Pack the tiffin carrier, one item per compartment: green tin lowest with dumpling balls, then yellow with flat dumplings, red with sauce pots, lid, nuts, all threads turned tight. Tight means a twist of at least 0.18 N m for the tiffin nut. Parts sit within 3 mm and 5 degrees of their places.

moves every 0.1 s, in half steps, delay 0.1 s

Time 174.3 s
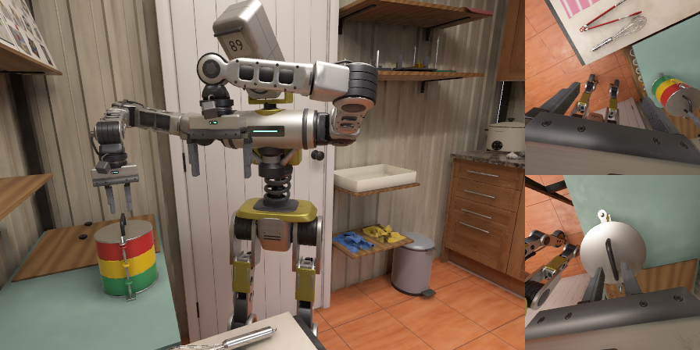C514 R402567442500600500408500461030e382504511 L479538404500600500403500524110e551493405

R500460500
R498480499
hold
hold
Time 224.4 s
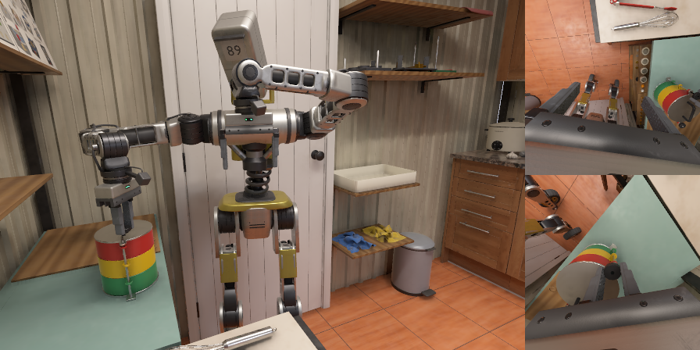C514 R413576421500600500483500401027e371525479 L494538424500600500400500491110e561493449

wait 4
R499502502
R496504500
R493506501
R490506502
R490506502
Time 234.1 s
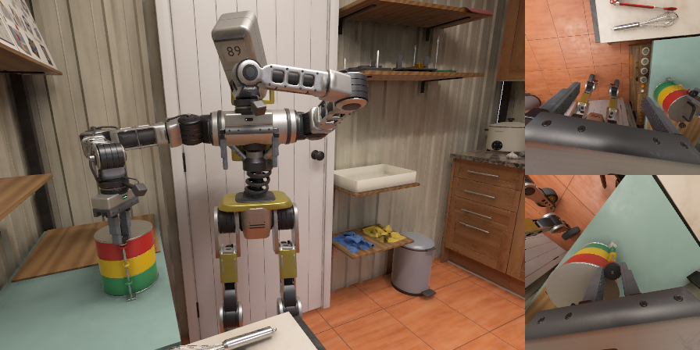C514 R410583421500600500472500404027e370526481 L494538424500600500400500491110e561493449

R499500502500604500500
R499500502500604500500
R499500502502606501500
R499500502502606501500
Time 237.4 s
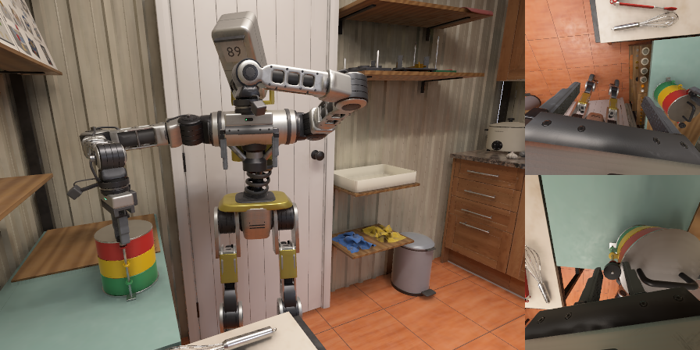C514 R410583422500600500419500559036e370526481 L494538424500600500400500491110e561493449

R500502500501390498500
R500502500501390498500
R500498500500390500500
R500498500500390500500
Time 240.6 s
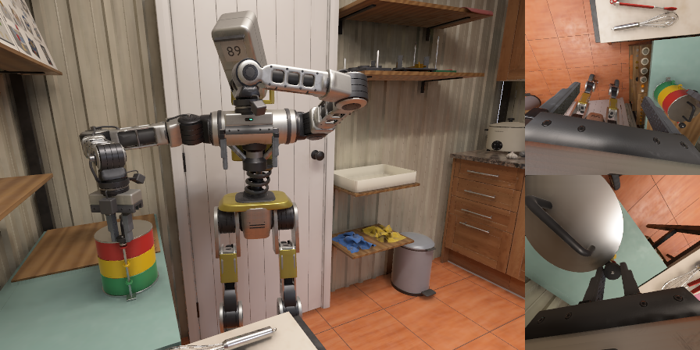C514 R410583422500600501598500480027e370526481 L494538424500600500400500491110e561493449

R500500500500604500500
R500500500499604502500
R500500500499604502500
R500500500500606500500
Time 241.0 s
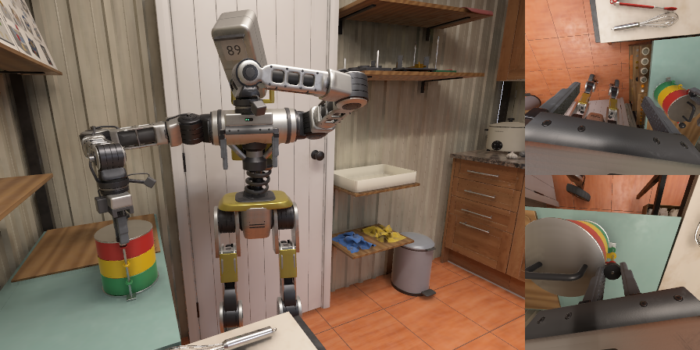C514 R410583422500600500556500417027e370526481 L494538424500600500400500491110e562493449

R500500500500606500500e498492499
R500500500500604500500
R500500500500604500500
R500500500500604500500
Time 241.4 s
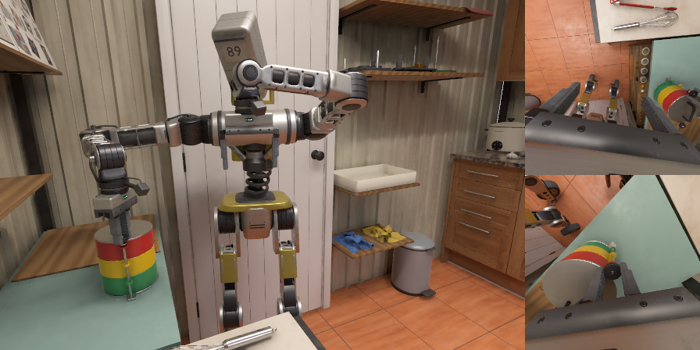C514 R410583421500600500471500404027e370525481 L494538424500600500400500491110e561494449

R500500500500606500500
R500500500500606500500
R500500500500604500500
R499500502500604500500
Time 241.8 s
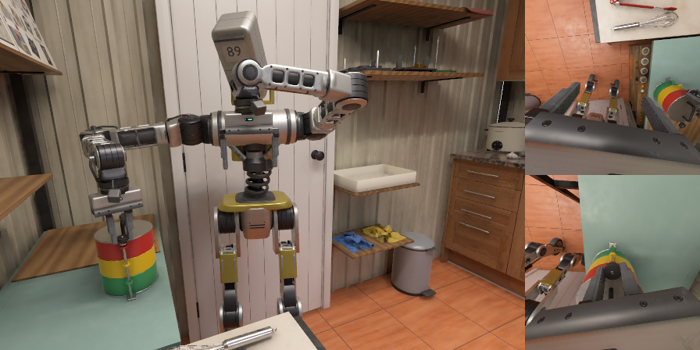C514 R410583421500600500417500444027e370526481 L494538424500600500400500491110e561493449

R499500502500604500500
R499500502502606501500
R500500500502606501500
R500500500500604500500
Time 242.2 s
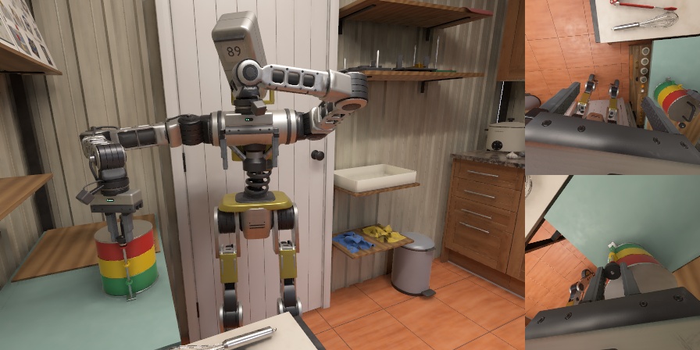C514 R410583421500600500402500519027e370526481 L494538424500600500400500491110e561493449

R500500500500604500500e500496500
R499498502500604500500
R499498502500606500500
R500498500500606500500
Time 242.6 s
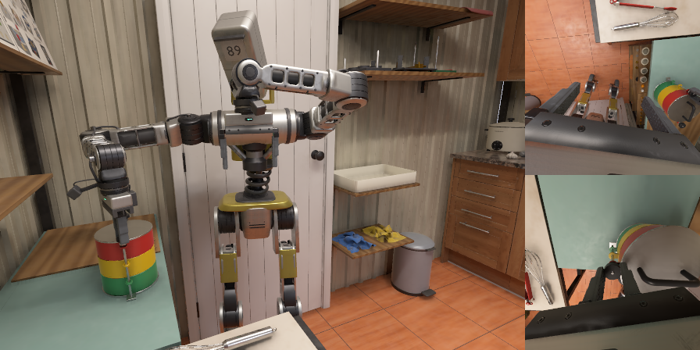C514 R410583421500600500444500583027e370526481 L494538424500600500400500491110e561493449

R500498500502604501500
R500498500502604501500
R500498500500606500500
R500498500499598502500e501496498
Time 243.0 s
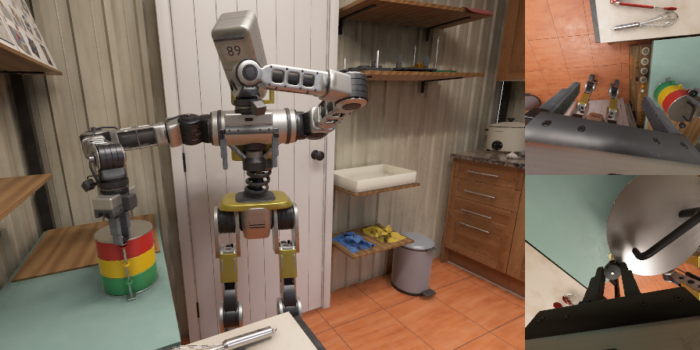C514 R410583421500600500519500598027e370527481 L494538424500600500400500491110e561493449

R500498500499560502500
R500498500500522500510
R500498500500504500509
hold
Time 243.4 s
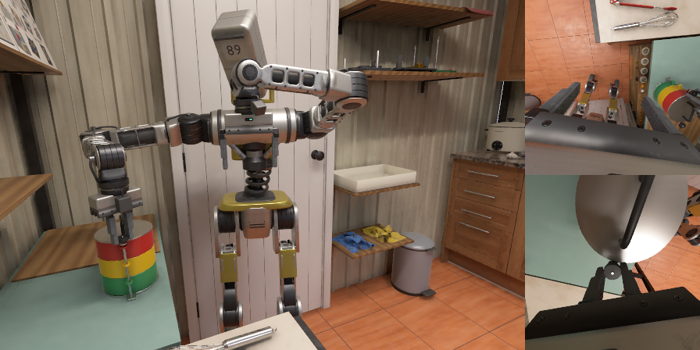C514 R410583421500600500562500579038e370526481 L494538424500600500400500491110e562493449

hold
R500502500500496500500
R500502500500484500500
R499502502500464500500
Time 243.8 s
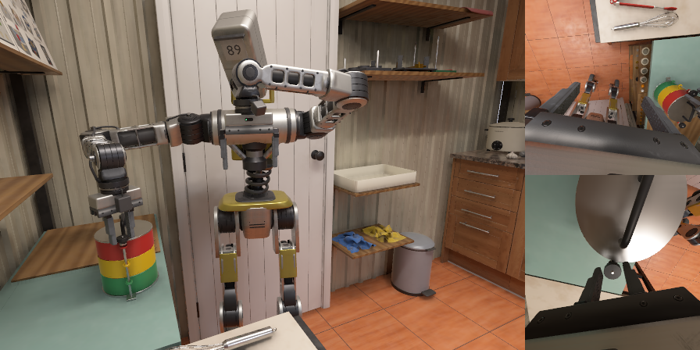C514 R410583421500600500561500579036e370526481 L494538424500600500400500491110e562493449

R500500500500432500500
R500500500500406500500
R500500500500394500500
R500500500500390500500
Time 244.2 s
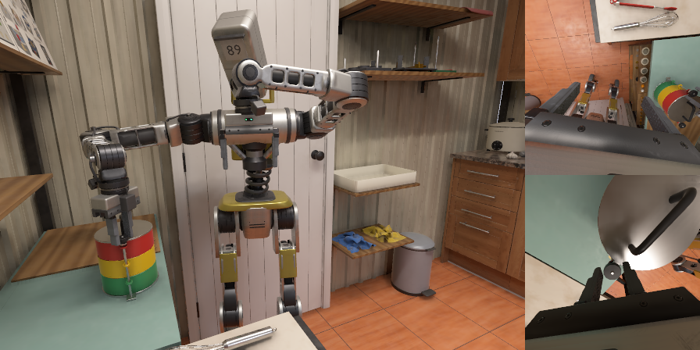C514 R410583422500600500518500598036e370527481 L494538424500600500400500491110e562493449

R500500500500390500500
R500500500500390500500
R500500500500390500500e497490501
R500500500500390500500
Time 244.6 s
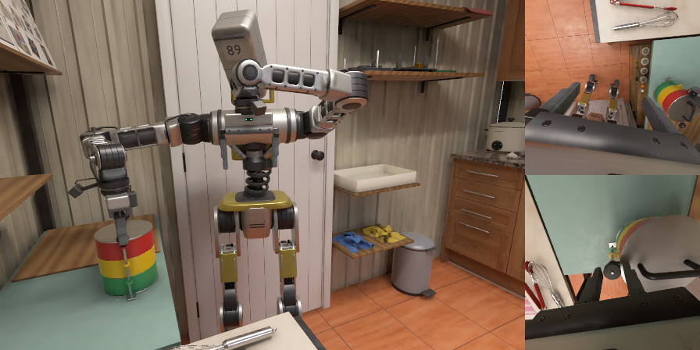C514 R410583422500600500440500580036e370527481 L494538424500600500400500491110e562493449

R500500500500390500500
R500500500503390499500
R500500500502390501500
R500500500500390500500
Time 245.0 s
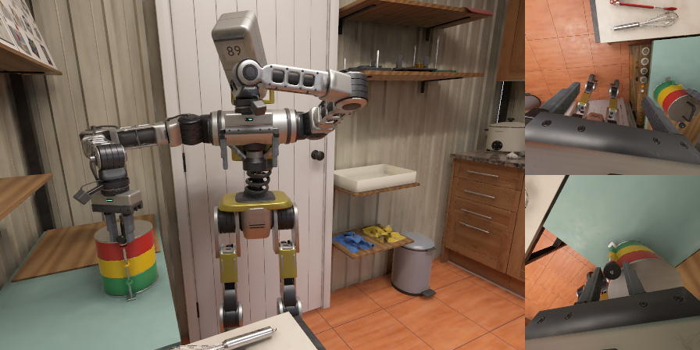C514 R410583422500600500401500511036e370526481 L494538424500600500400500491110e561493449

R500500500500390500500
R500500500500392500500
R500500500500392500500
R500500500501390498500
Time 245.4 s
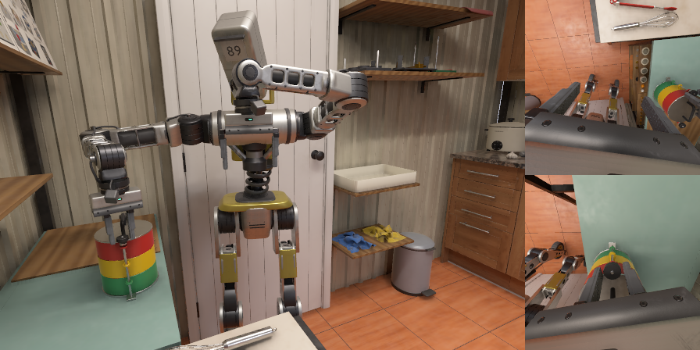C514 R410583422500600500424500435036e370526481 L494538424500600500400500491110e561493449

R500500500500390500500
R500500500500390500500
R500500500500390500500e501496498
R500500500500390500500
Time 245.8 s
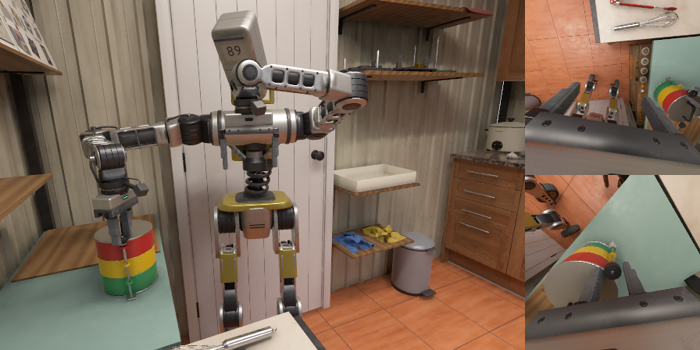C514 R410583422500600500507500400036e370526481 L494538424500600500400500491110e561493449

R500500500500390500500
R500502500500390500500
R500500500500390500500
R500500500500390500500
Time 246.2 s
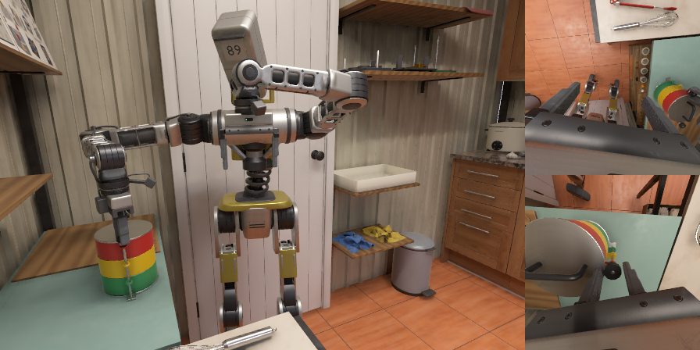C514 R410583422500600500571500430036e370526481 L494538424500600500400500491110e562493449

R500500500500390500500
R500500500500398500500e498490499
R500500500500436500500
hold
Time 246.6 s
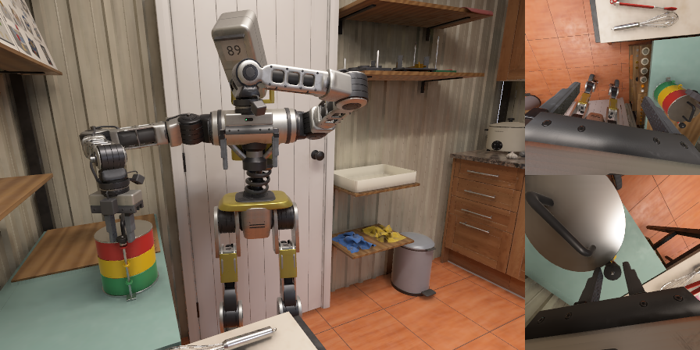C514 R410583422499600500600501508036e370525481 L494538424500600500400500491110e561494449

hold
R500500500500500500488
hold
hold
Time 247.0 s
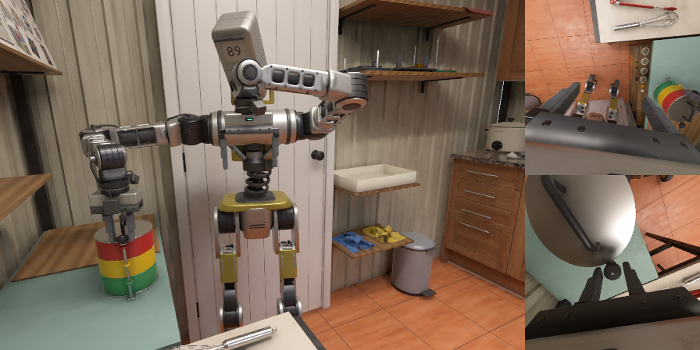C514 R410583422500600500599500512028e370525481 L494538424500600500400500491110e561493449

hold
R500500500500500500497
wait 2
R500500500500544500500
R500500500500588500500
R500500500500604500500
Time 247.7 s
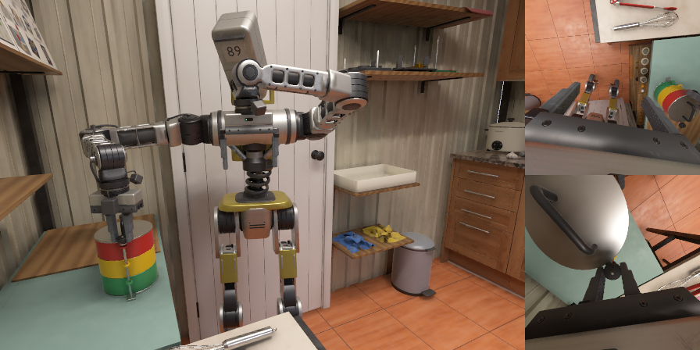C514 R410583422500600500598500481027e370525481 L494538424500600500400500491110e561493449

R500500500500604500500
R500500500500604500500
R500500500500604500500
R500500500500606500500
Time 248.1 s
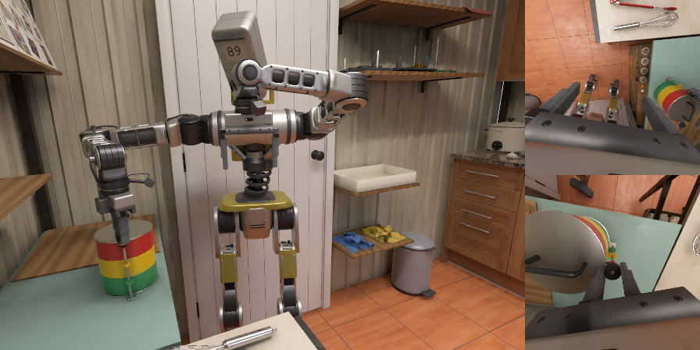C514 R410583422500600500564500423027e370526481 L494538424500600500400500491110e561493449

R500500500500606500500
R500500500500604500500
R499500502500604500500
R499500502499604502500
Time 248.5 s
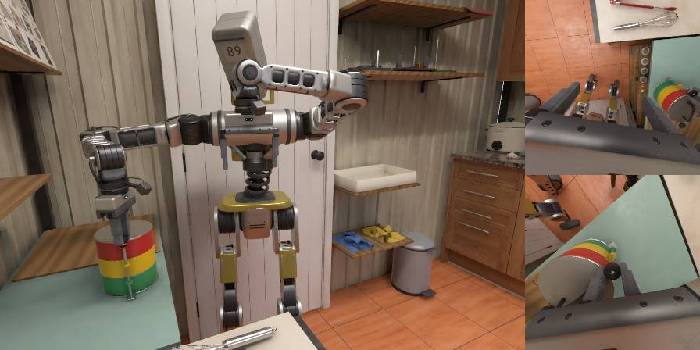C514 R411583421500600500491500400027e370526481 L494538424500600500400500491110e561493449

R499500502499606502500
R499500502500606500500e500496500
R499498502500604500500
R499498502500604500500
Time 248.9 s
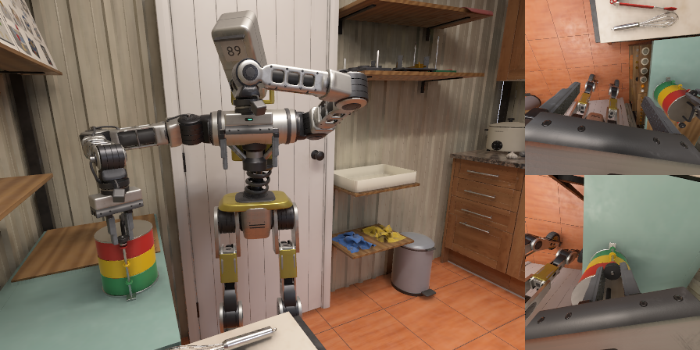C514 R410583421500600500423500436027e370526481 L494538424500600500400500491110e561493449

R499498502500606500500
R499498502500606500500
R499498502500604500500
R499498502500604500500
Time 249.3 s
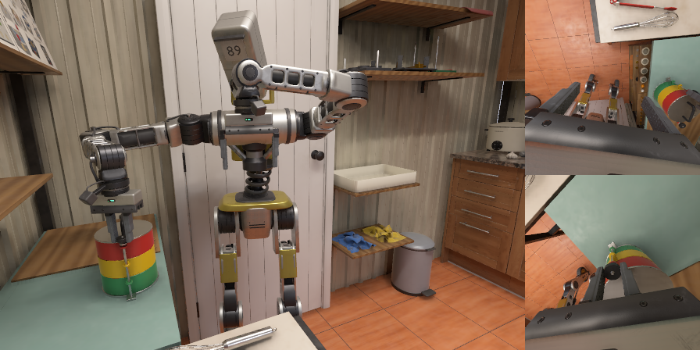C514 R410583421500600500402500519027e370527481 L494538424500600500400500491110e561493449

R499498502500604500500e501496498
R499498502500606500500
R499498502500606500500
R499498502500604500500
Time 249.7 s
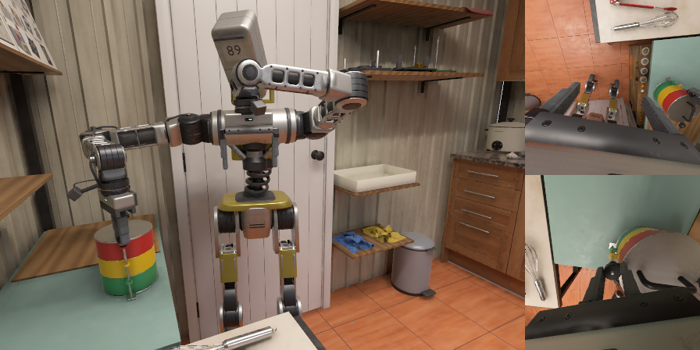C514 R410583421500600500436500577027e370526481 L494538424500600500400500491110e562493449

R500498500500604500500
R500498500500606500500
R500498500500606500500e498492499
R500498500500604500500
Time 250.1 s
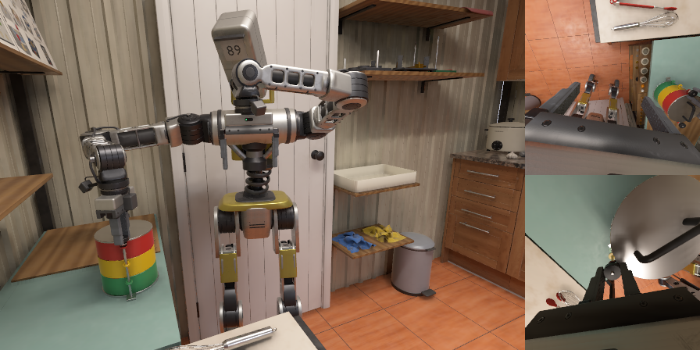C514 R410583421500600500509500600027e370527481 L494538424500600500400500491110e562493449

R500498500500598500500
R500498500500562500500
R500498500500522500510
R500498500500502500509
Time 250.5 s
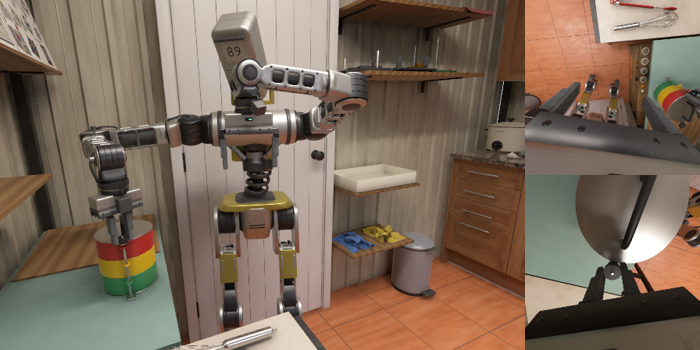C514 R410583422500600500561500579027e370526481 L494538424500600500400500491110e561494449

hold
hold
R500500500500498500500
R500502500500484500500
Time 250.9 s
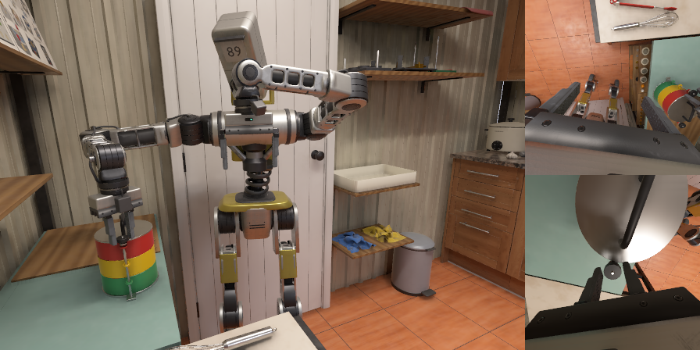C514 R410583421500600500561500579036e370526481 L494538424500600500400500491110e561494449

R500502500500464500500
R500502500500432500500
R500500500500406500500
R502500501500394500500
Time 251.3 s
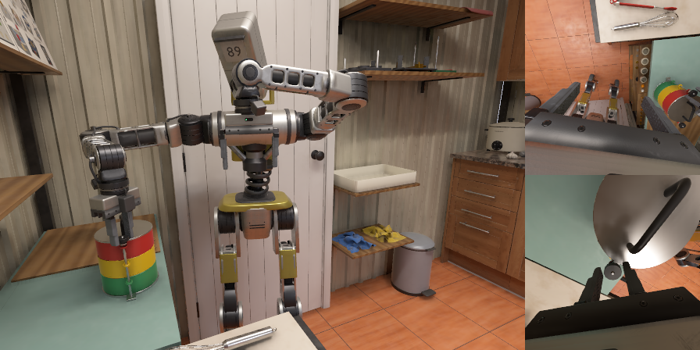C514 R410583421500600500528500596036e370526481 L494538424500600500400500491110e561494449

R502500501500390500500
R500500500500390500500
R500500500500390500500
R500500500500390500500
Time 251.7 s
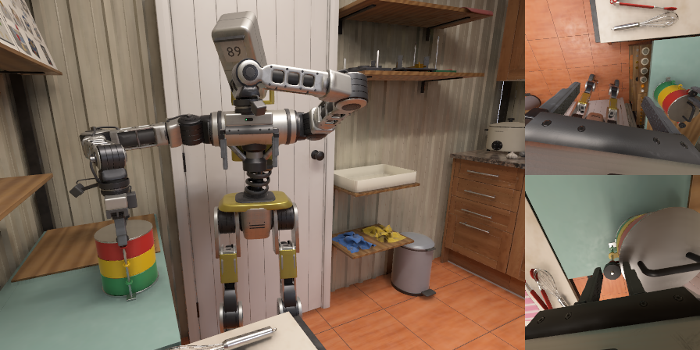C514 R410583422500600500449500586036e370526481 L494538424500600500400500491110e561494449

R500500500500390500500
R500500500500390500500e501494498
R500500500502390501500
R498500499500390500500
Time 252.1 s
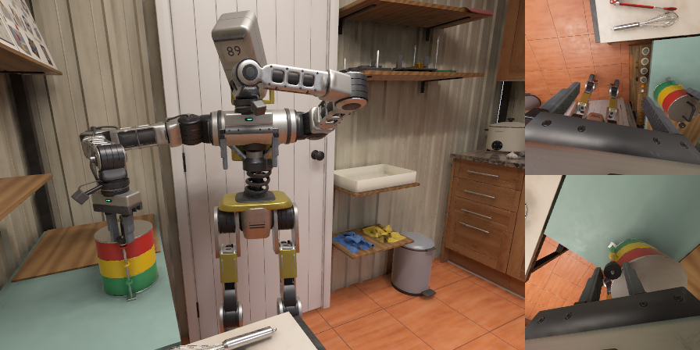C514 R410583422500600500402500521036e370526481 L494538424500600500400500491110e561493449

R500500500500390500500
R499500502500392500500
R500500500500390500500
R500500500500390500500
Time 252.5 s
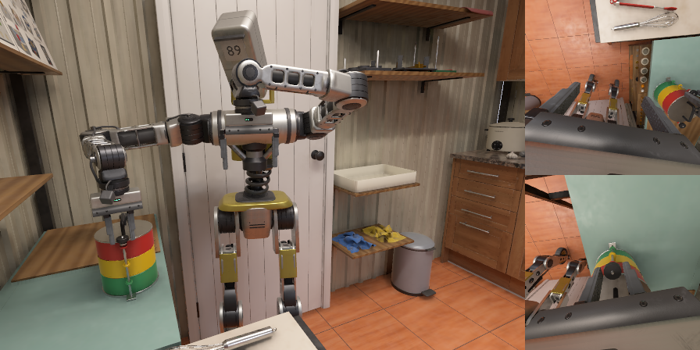C514 R410583422500600500418500443036e370526481 L494538424500600500400500491110e561493449

R500500500500390500500
R500500500500390500500
R500500500500390500500e502496496
R500500500500390500500
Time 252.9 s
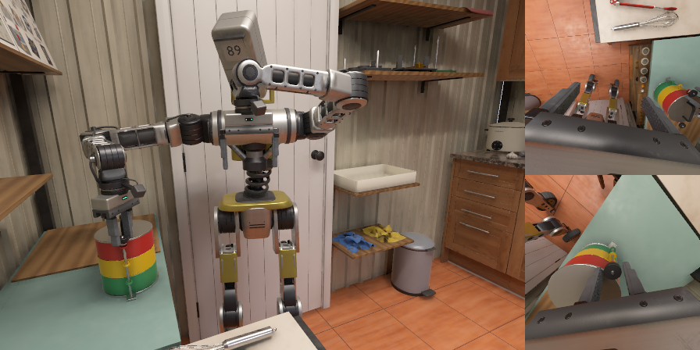C514 R410583422500600500487500401036e370526481 L494538424500600500400500491110e561493449

R500500500500392500500
R500500500500392500500
R500500500500390500500
R500500500500390500500
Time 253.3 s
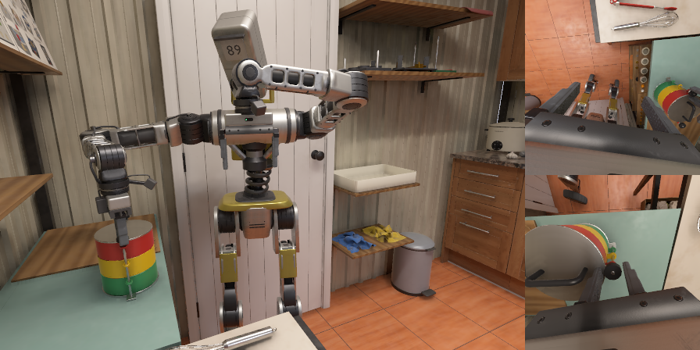C514 R410583422500600500563500423036e370526481 L494538424500600500400500491110e562493449

R500500500500390500500
R500500500500390500500e498490499
R500500500500398500500
R500498500500436500500
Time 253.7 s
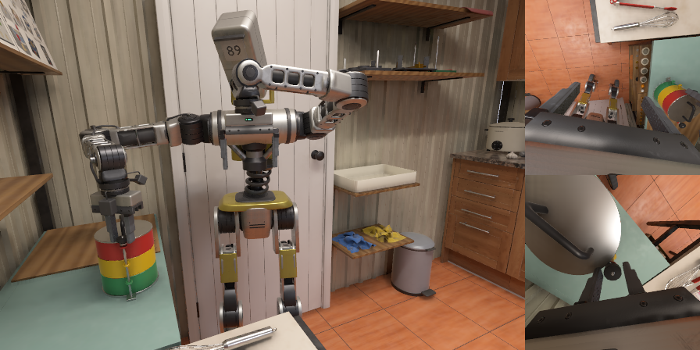C514 R410583422500600500600500493036e370525481 L494538424500600500400500491110e562493449

R500500500500476500500
hold
R500500500500500500488
hold
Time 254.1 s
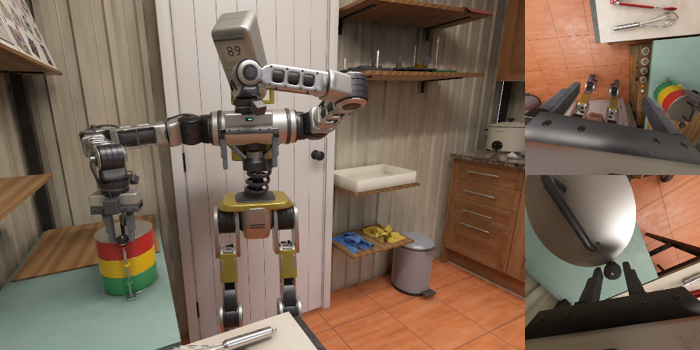C514 R410583422500600500599500513036e370525481 L494538424500600500400500491110e561493449

hold
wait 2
R500500500500502500497
hold
hold
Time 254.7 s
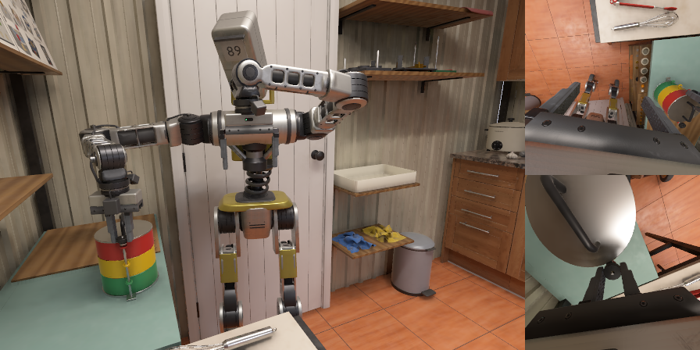C514 R410583422500600500599500512027e370525481 L494538424500600500400500491110e561493449

R500500500500546500500
R500500500500592500500
R500500500500610500500
R500500500500610500500
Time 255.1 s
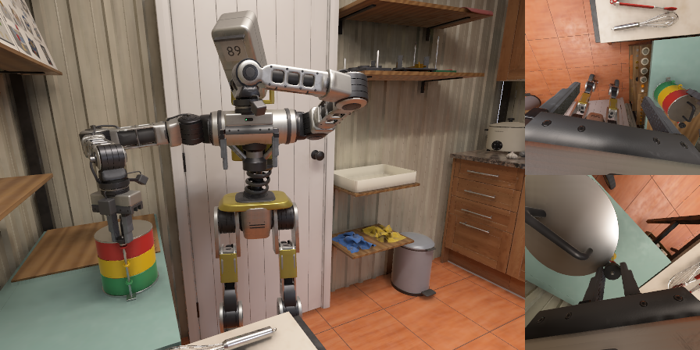C514 R410583422500600500595500469027e370525481 L494538424500600500400500491110e561493449

R500500500500612500500
R500500500500612500500
R500500500500612500500
R500500500500612500500
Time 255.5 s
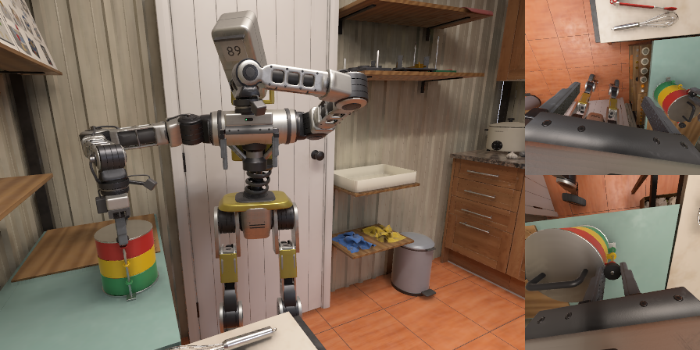C514 R410583422500600500541500409027e370526481 L494538424500600500400500491110e561493449

R500500500500612500500
R499500502500610500500
R499500502500610500500e500496500
R499500502500612500500
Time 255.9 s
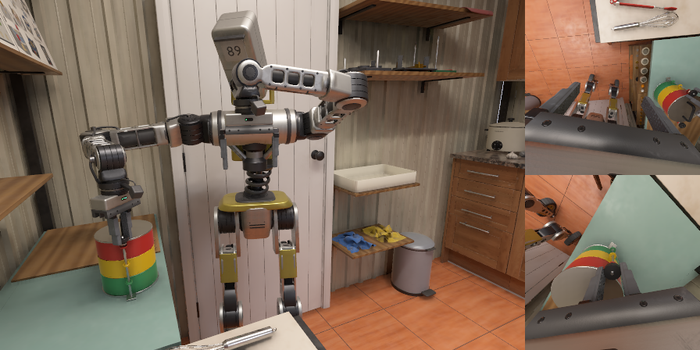C514 R410583421500600500460500408027e370526481 L494538424500600500400500491110e561493449

R499500502502612501500
R499500502502612501500
R499500502500612500500
R499500502500612500500
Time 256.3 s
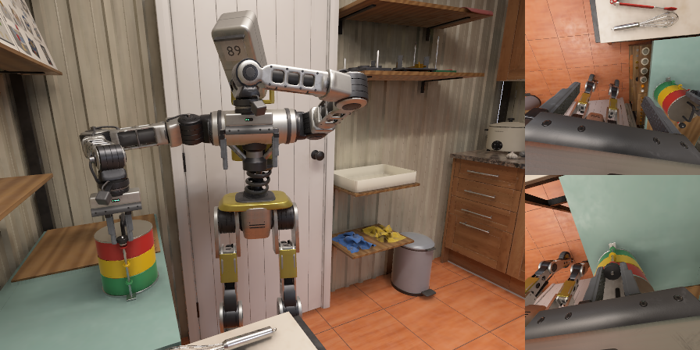C514 R410583421500600500405500468027e370526481 L494538424500600500400500491110e561493449

R499500502502612501500
R499500502502610501500e499492497
R499500502502610501500
R499498502500612500500
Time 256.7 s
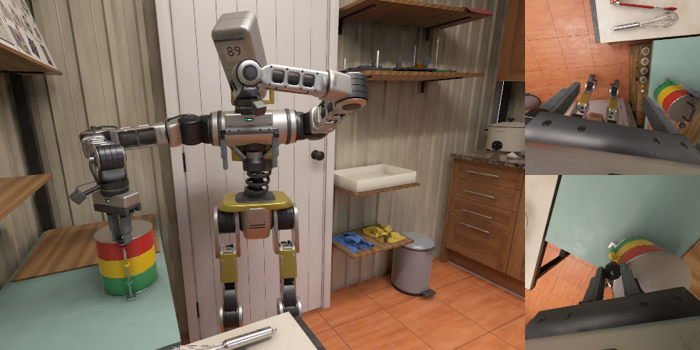C514 R410583421500600500413500549027e370526481 L494538424500600500400500491110e561493449

R499498502499612502500
R500498500502612501500
R500498500500612500500
R500498500500604500500
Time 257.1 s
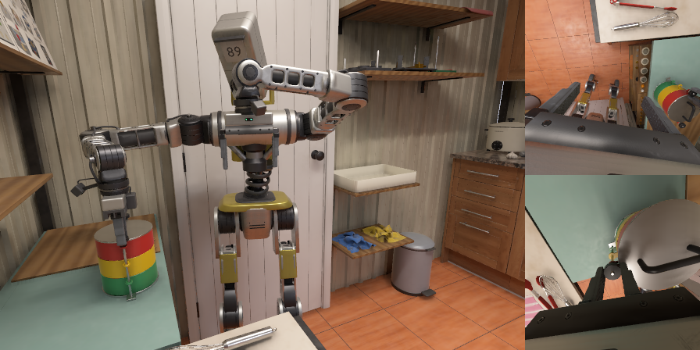C514 R410583421500600500478500598027e370526481 L494538424500600500400500491110e561494449

R500498500500564500500
R500498500500524500510
R500498500500504500509
hold
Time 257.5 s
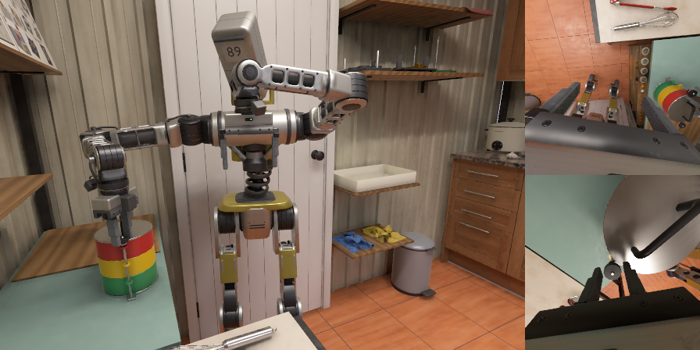C514 R410583422500600500517500599036e370526481 L494538424500600500400500491110e561494449

hold
R500502500500498500500
R500502500500484500500
R500502500500464500500
R500500500500438500500
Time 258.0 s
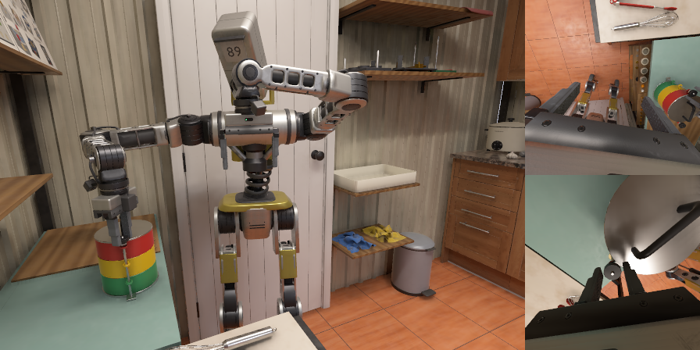C514 R410583422500600500509500600036e370527481 L494538424500600500400500491110e561494449

R500500500500418500500
R500500500500408500500
R502500501500406500500
R502500501500404500500
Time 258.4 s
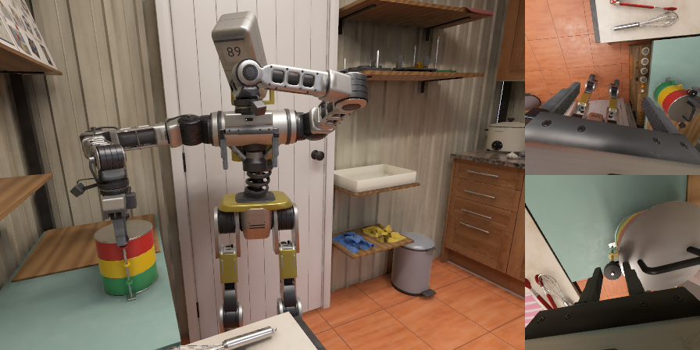C514 R410583421500600500450500586036e370527481 L494538424500600500400500491110e561494449

R500500500500404500500e501494498
R498500499500406500500
R500500500500412500500
R499502502500444500500
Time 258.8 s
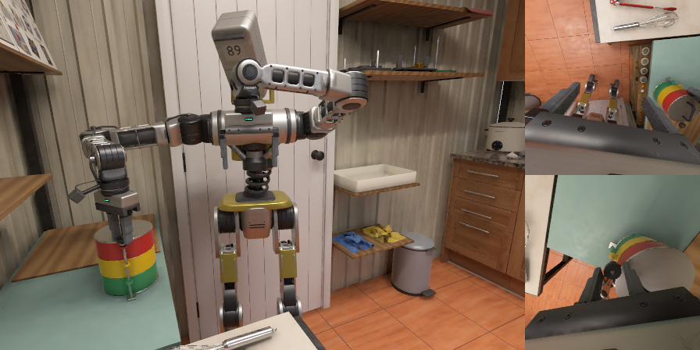C514 R410583421500600500406500533036e370526481 L494538424500600500400500491110e561493449

hold
R500500500
R500500500500500500485
hold
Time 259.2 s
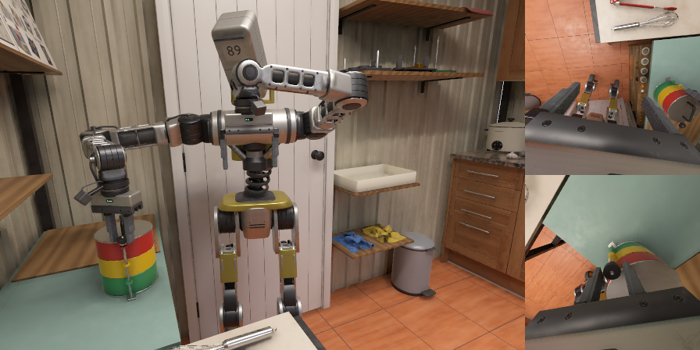C514 R410584422500600500401500517035e370526481 L494538424500600500400500491110e561493449

R500500500
hold
R500500500500502500493
R500500500500502500504
hold
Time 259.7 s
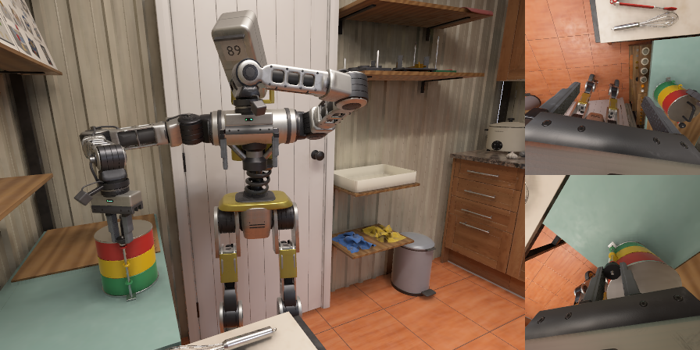C514 R410584422500600500401500517027e370526481 L494538424500600500400500491110e561493449

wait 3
R500500500500538500500
R500500500500574500500
R500500500500576500500
R500500500500562500500
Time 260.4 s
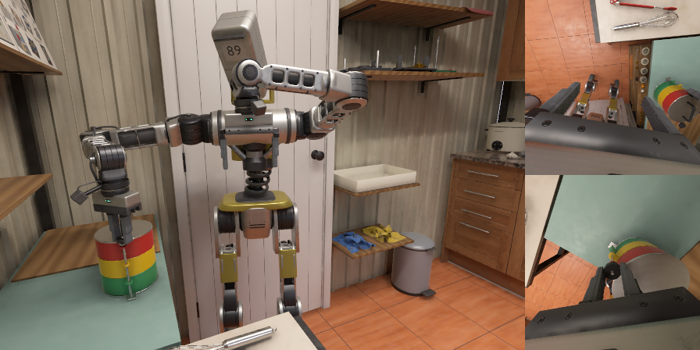C514 R410584422500600500413500549027e370526481 L494538424500600500400500491110e561493449

R500500500500556500500
R500500500500556500500
R500500500500556500500
R500500500500554500500
